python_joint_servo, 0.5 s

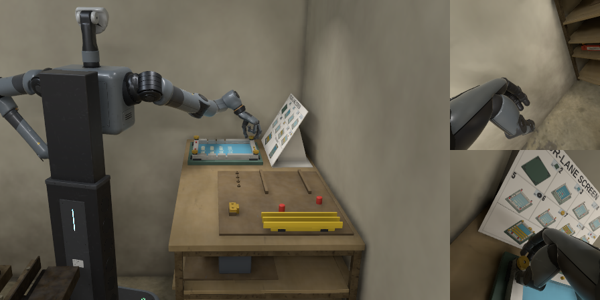R joints 53 36 -33 35 17 -84 95, 678 -522 944, 0 0 -100, -2 -100 0, 31, tips 16 22 123, 26 70 125, 6 69 124, -13 41 62. L joints 20 85 -100 125 -37 -50 124, 290 262 787, 0 0 -100, -100 0 0, 30, tips 17 -24 124, 26 -70 125, 6 -70 125, -13 -41 66. Torso joints 735. Base. Camera -1523 -906 1597, 92 22 -31, 23 -97 1
right.servo_j([0.924, 0.631, -0.569, 0.612, 0.301, -1.458, 1.659])
right.gripper.move(0.031)
right.move_thumb(0.016, 0.022, 0.123)
right.move_index(0.026, 0.070, 0.125)
right.move_middle(0.006, 0.069, 0.124)
right.move_ring(-0.013, 0.041, 0.062)
left.servo_j([0.357, 1.482, -1.746, 2.176, -0.652, -0.868, 2.165])
left.gripper.move(0.030)
left.move_thumb(0.017, -0.024, 0.124)
left.move_index(0.026, -0.070, 0.125)
left.move_middle(0.006, -0.070, 0.125)
left.move_ring(-0.013, -0.041, 0.066)
torso.move(0.735)
base.move(0.000, 0.000, 0.000)

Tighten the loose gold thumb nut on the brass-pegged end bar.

right.servo_j([0.596, 0.860, -0.450, 1.128, 0.451, -1.154, 1.042])
right.gripper.move(0.030)
right.move_thumb(0.016, 0.023, 0.124)
right.move_index(0.025, 0.070, 0.125)
right.move_middle(0.006, 0.070, 0.125)
right.move_ring(-0.013, 0.040, 0.067)
left.move_middle(0.006, -0.070, 0.124)
